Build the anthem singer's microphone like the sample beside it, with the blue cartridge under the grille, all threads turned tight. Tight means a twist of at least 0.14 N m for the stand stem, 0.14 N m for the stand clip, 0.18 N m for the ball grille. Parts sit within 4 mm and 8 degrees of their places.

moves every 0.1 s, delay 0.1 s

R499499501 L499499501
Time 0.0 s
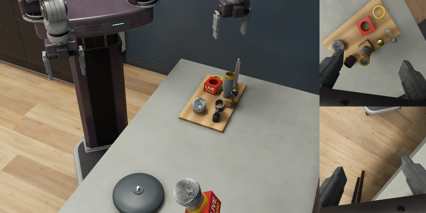C541 R424679497500600501596500528094e410557522 L561664536501600500596499528094e518558562

R501499491495500498500 L502506504
R505499475488499494500 L508517509500500500460
R509498461480499491500 L514528513500500500460
R510497453474499488500 L517534515500500500475
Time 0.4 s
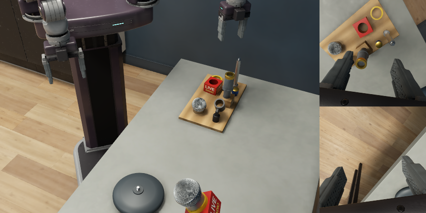C541 R426679490505599490596498529094e410558522 L564669539500600500596500528054e521560562

R509495449470499488500 L518536516
R506494446468499489500 L517536516
R503493446471500491500 L514533514
R501494449476500494500 L510526510
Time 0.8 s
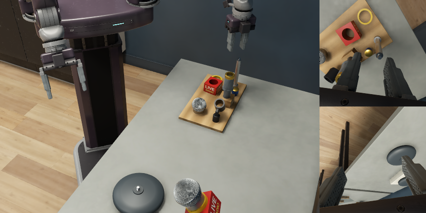C541 R430677469521584451595495532094e409561518 L572684545499600500596501528040e533570561

R499495453482500497500 L506516506
R497496458488500499500 L502507503
R497497472493500500500
R497498488
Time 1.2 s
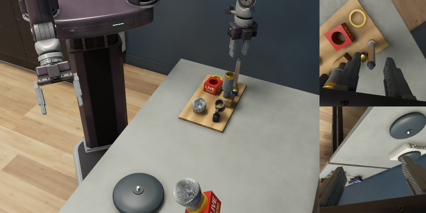C541 R430676449524571434594499533094e409568510 L574691547500600500596500528040e538576561

hold
hold
hold
R499500500
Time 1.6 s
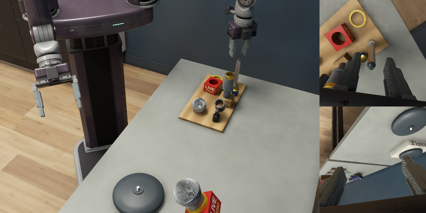C541 R430676448524570432594500533094e409569508 L574690547500600500596500528040e538575561

hold
R498499500 L498497501
R497499501 L498497501
hold
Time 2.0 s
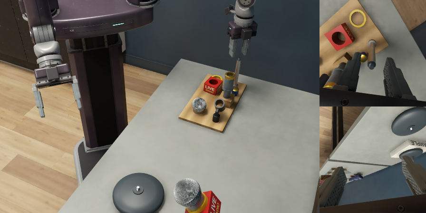C541 R430676448524570432594500533094e409569508 L574690547500600500596500528040e538575561

hold
hold
L501512495
L502525490
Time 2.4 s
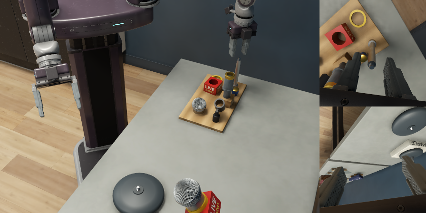C541 R430676448524570432594500533094e408569508 L574690547500600500596500528040e538575561

L502531491
L501529495
R499499501 L499526499
L498522500
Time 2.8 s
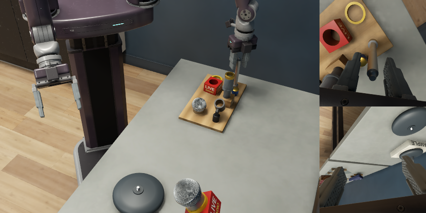C541 R430676448524570432594500533094e408569508 L575703543500600500596500528040e543585557

L498513501
L499504501
hold
hold
L499499500500500500470
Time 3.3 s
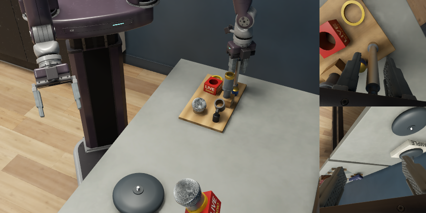C541 R430676448524570432595500533094e408569508 L575708543500600500596500528040e546590556

hold
hold
L498498501
L498496501
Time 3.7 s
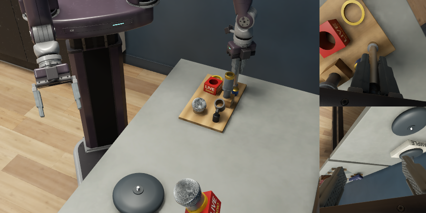C541 R430676448524570432595500533094e408569508 L575709543500600500596500528016e546590556

L499485501500500500494
L497473500500499500500
L486468496500497500500
L473470491500495500500
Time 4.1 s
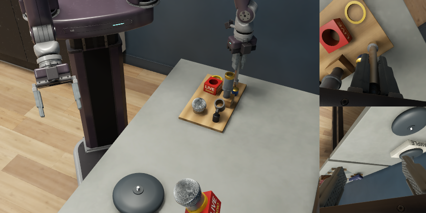C541 R430676448524570432595500533094e408569508 L575701543500600500596500529016e543585557

L462475484500492500500
L455480479500491501500
L452484476500490501500
L452487473500489501500
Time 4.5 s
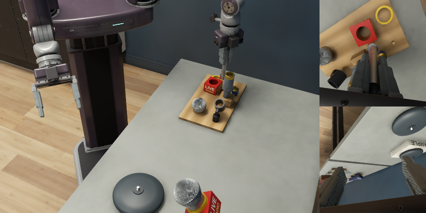C541 R430676448524570432595500533094e408569508 L558692535501600500592499540016e532574554

L453490471500488501500
L454492470499488501500
L454494468499488501500
L455495466500488501500
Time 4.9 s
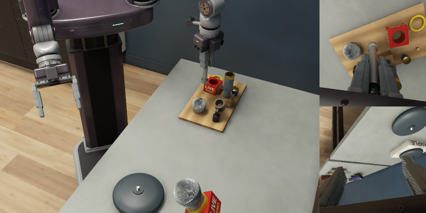C541 R430676448524570432595500533094e408569508 L539688523501600500583499555016e519569547

L457496463500488501500
L459497462499489500500
L461500461499489500500
L462502459499489501500
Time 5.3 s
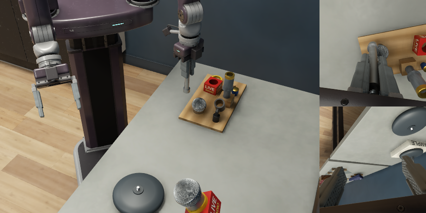C541 R430676448524570432595500533094e408569508 L522687507501600501573499568016e508569538

L463505457499489501500
L466508457499490501500
L474513465499492501500
L482516474499494501500
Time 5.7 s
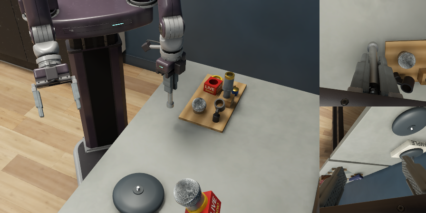C541 R429676448524570432595500533094e408569508 L507690489500600501562499579016e498574528

L491511487
L497504496
hold
hold
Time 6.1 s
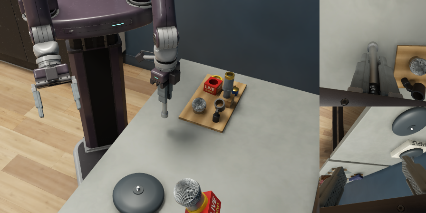C541 R429676448524570432595500533094e408569508 L504694484499600500559500581016e496579523

hold
hold
hold
L501500501
hold
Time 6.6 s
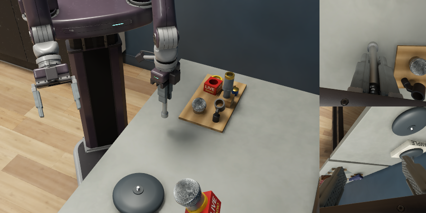C541 R429676448524570432595500533094e408569508 L504694484499600500559500581016e496579523

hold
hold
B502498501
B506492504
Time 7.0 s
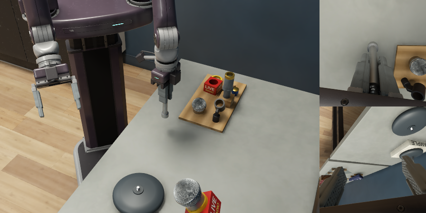C541 R429676448524570432594500533094e408569508 L504694484499600500559500581016e496579523

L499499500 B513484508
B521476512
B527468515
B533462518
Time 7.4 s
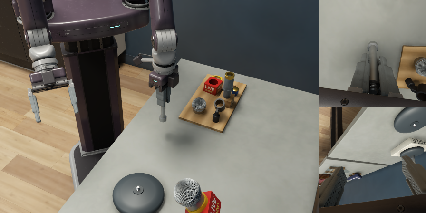C541 R428675440525569433594500535094e406569501 L502694478499600500557501582016e493579517

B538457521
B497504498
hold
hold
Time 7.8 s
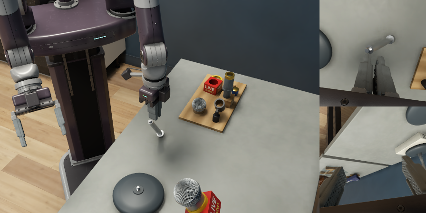C541 R424679422530571436592497539094e400569486 L496695464501600503553497585009e487579506

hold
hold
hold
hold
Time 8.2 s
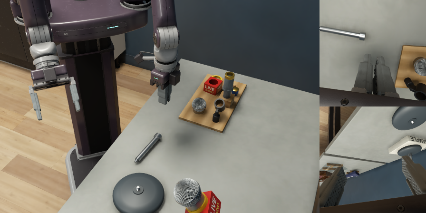C541 R431673440526569432593501537094e404569495 L503693479498600498555503583009e491579513

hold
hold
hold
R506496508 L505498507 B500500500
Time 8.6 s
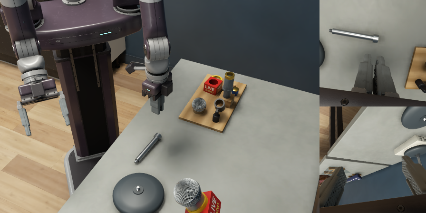C541 R425676432527570434593499537094e402569493 L498694472500600500556500583009e490579511

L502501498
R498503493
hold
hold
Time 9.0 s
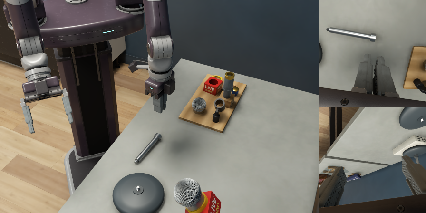C541 R426676432526570434593500537094e403570492 L499694472499600500556500583009e490580511

L494507497501484498500
L489516489503467497522
L486520484503458496500
L486520483503455495500
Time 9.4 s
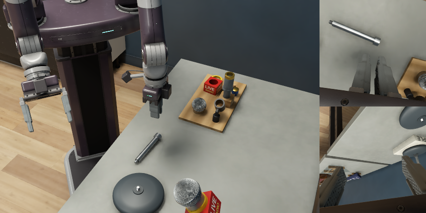C541 R426676433527570433593500537094e402569492 L496698469502600503528496596029e488583507

L487519484502453494500
L487518486501453493500
L487518488500454493500
L488519487500454492500
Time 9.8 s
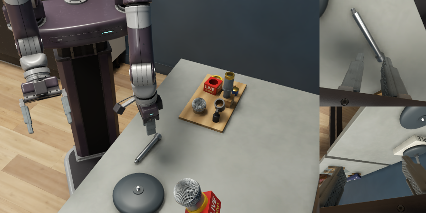C541 R426676433527570433593500537094e402570492 L490707462506599510461493592031e483594500

L489520487500458492500
L490520488500465493500
L494512493499479496500
hold
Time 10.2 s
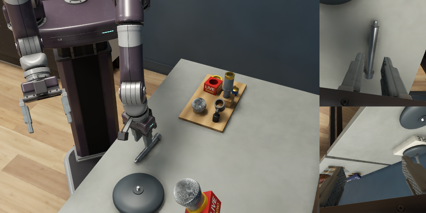C541 R426676433527570433593500537094e402570492 L486715456510598515418499557031e479607495

hold
L500499502
hold
hold
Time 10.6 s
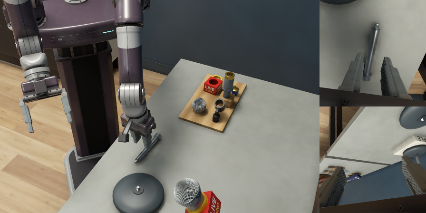C541 R426676433527570433593500537094e402569492 L486716456510598514416500555031e478608494

L504510505
L508521509
L507523509
L504519506
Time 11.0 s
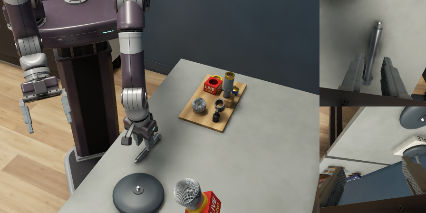C541 R426676433527570433593499537094e402570492 L487720458510598515416500555031e479611494

L502517504
L502515503
L501508502
L500503502
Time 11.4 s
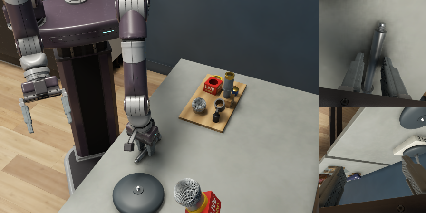C541 R426676433527570433593499537094e402569492 L489729459510598515416500555031e480617493

hold
hold
L500500501500500500477
hold
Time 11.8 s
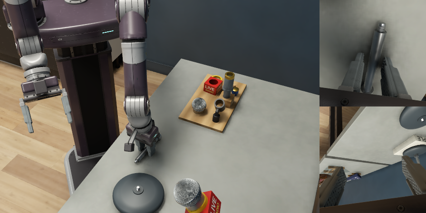C541 R426676433527570433593500537094e402570492 L489729459510598514416500555031e480617493

hold
hold
L500498501
L500490501
L500482501
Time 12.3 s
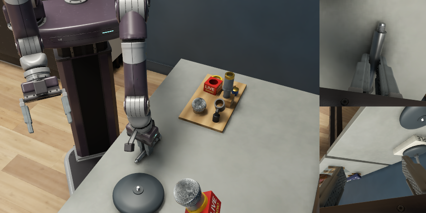C541 R426676433527570433593500537094e402570492 L489729459510598515417500555015e480617493

L500485501
L500493502
L500498501
hold
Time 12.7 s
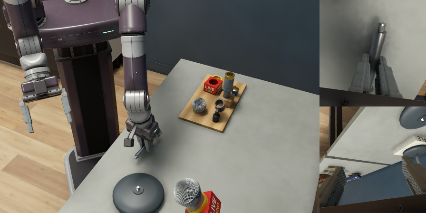C541 R426676433527570433593500537094e402570492 L489724460510598514416500555015e480613494

L500497500
L498486499498499501500
L496474495495497503500
L490469485488491506500
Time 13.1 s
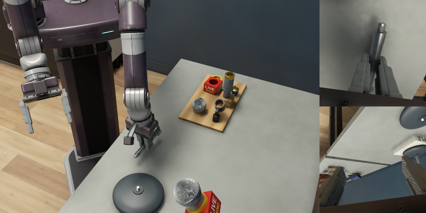C541 R426676433527570433593500537094e402570492 L488721459509599512416501554015e480611494

L485470475480486509500
L484475468475482510500
L488478465473479510500
L494480466473478508500
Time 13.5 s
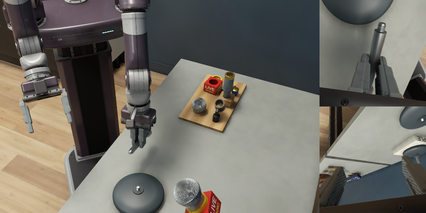C541 R426676433527570433593500537094e402570492 L482709447496598483406502534015e481598499

L501480469474477505500
L506482474477477503500
L509484480479478502500
L512486484480478500500
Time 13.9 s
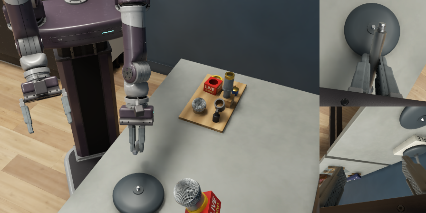C541 R426676433527570433593499537094e402570492 L483702435501586449400501501015e480597507

L516486486481476499500
L519487490482475498500
Re500500498 L522487494482474497500e491518512
L527488501482470495500
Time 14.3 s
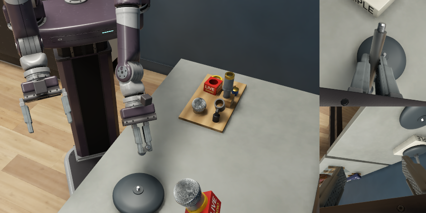C541 R426676433527570433593500537094e402570492 L490696429523570432406498467015e476605516

L531489508483467494500
L530492514485467493500
L526495518489469492500
L523498522492471491500
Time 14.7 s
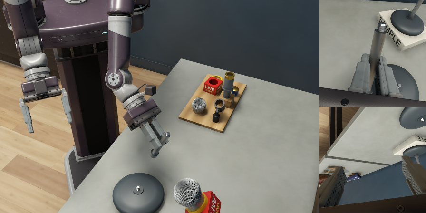C541 R426676433527570433593500537094e403569492 L502693432558551437430493429015e472612517

L521500526493472491500
L519502533494470490500
L517504539496468489500
L512507543499468489500
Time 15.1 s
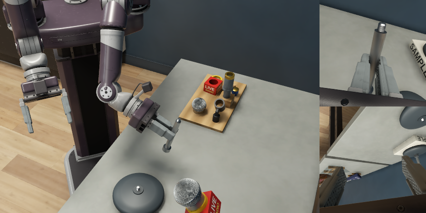C541 R426676433527570433593500537094e403569492 L511693444586537464464492407015e468620512

L507509543501470489500
L503513543503471489500
L500517541504472490500
L497526537505476491500
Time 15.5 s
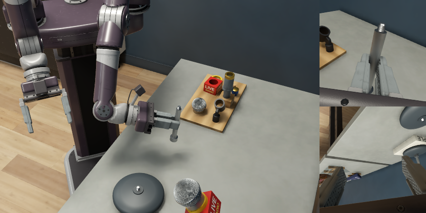C541 R426676433527570433593500537094e403569492 L514698461597523505506497400015e465633507

L495531530505481493500
L497521518503489496500
L499507508
L500500503
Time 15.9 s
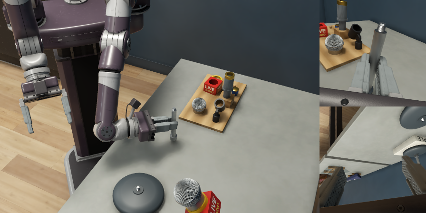C541 R426676433527570433593500537094e403569492 L513708471595514529529501404015e465653504

hold
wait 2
L501499501
hold
L501498501
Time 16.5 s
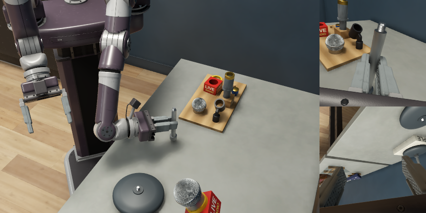C541 R426676433527570433593499537094e403569492 L513708471595514529529501404015e465653505

hold
hold
hold
Re500501498 L500503498e500504496
Re500500497 L500506496499500500500e500508495
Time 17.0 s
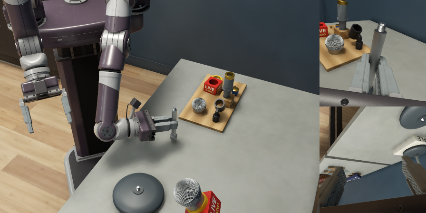C541 R426676433527570433593499537094e403569492 L513708471595514528529501404015e465653505

L500507498e500508497
Re500501500 L500506500e500506498
hold
hold
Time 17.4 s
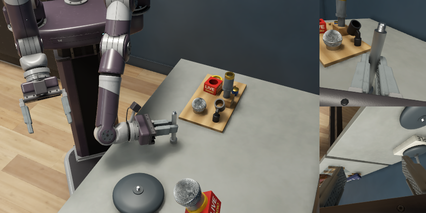C541 R426676433527570433593499537094e403569492 L513711470595514529529500404015e465656503

hold
hold
L500500501
L500502501
L500503501
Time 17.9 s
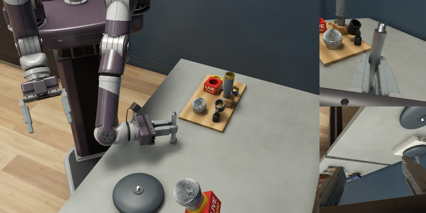C541 R426676433527570433593499537094e403569492 L513711470595514528529500404015e465656503

L501503501
L500499501
L501499501
L501499501
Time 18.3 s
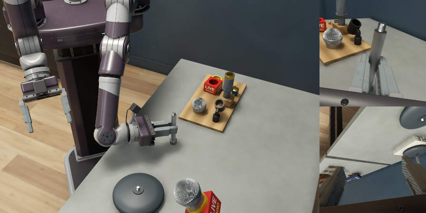C541 R426676433527570433593499537094e403569492 L512712470595514528529500404015e465657503

hold
hold
hold
L500499502500500500525
hold
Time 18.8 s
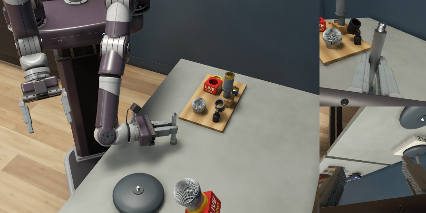C541 R426676433527570433593499537094e403569492 L513712470595514528529500404015e465657503

hold
L501499501
L498497500
L486488497
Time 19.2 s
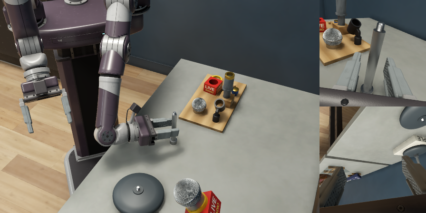C541 R426676433527570433593499537094e403569492 L513712470595514528529500404040e465657503

L475480494
L472477493
L477480494
L487488497
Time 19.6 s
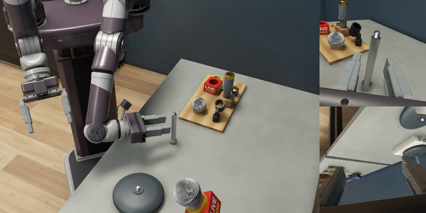C541 R426676433527570433593500537094e403569492 L504705467595515528528500404040e460652502

hold
hold
hold
hold
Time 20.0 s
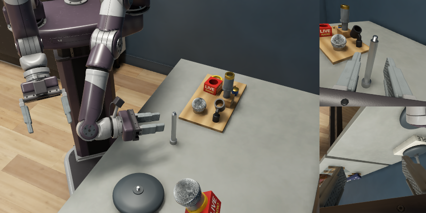C541 R426676433527570433593499537094e403569492 L501702466595514528529500404040e458651502

hold
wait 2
L501499500501501500500
L501499498504502501500
L502498496508505502500
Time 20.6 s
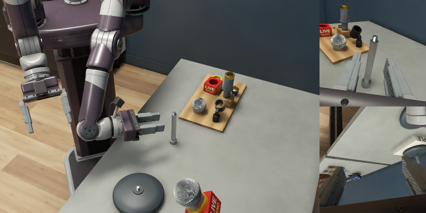C541 R426676433527570433593499537094e403569492 L501702466595514528528501404040e458651502

L503497493512508503500
L503496490517510504500
L503496486521512504500
L503496483526515504500
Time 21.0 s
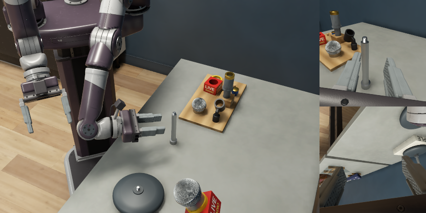C541 R426676433527570433593499537094e403569492 L502701463597514521518518403040e458649501

L502496481530518503500
L500496480535520503500
L498496478539522502500
L496497477543524500500
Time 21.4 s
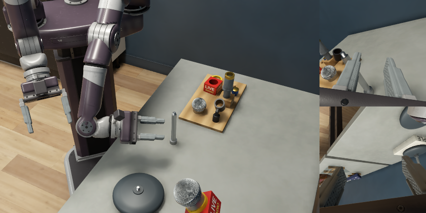C541 R426676433527570433593499537094e403569492 L502700454599513502493559420040e457644500

L494499477546526497500
L490501478549528494500
L487502480552529492500
L484504483554531489500
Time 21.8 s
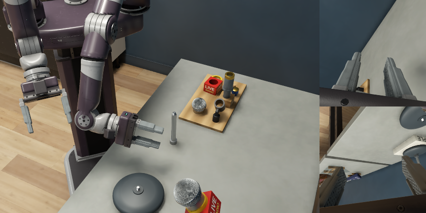C541 R426676433527570433593499537094e403569492 L499700444595517474478595480040e455636500

L481507486556534486500
L478510491556537483500
L474512493555541482500
L469516491554547484500
